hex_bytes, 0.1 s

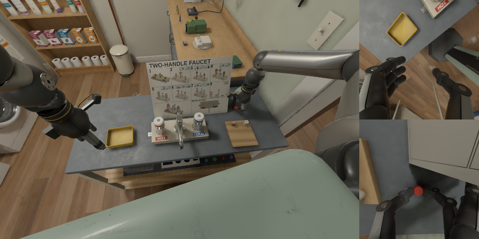R 332 652 507, -1 100 3, -22 -3 97, 17, tips 0 -19 144, 23 95 135, 0 15 146, -23 95 135. L -275 412 190, 0 100 1, 80 1 -60, 58, tips 0 38 145, 23 -37 147, 0 -37 147, -23 -36 146. Base. Head -17 57. Camera 672, 0 84 54, 100 0 0

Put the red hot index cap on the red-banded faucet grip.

7FD8017F5800800800FBC8008008008007E680B8008008008007E680A8008008008008008008B2800800800800800800800800800800800800800800800800800
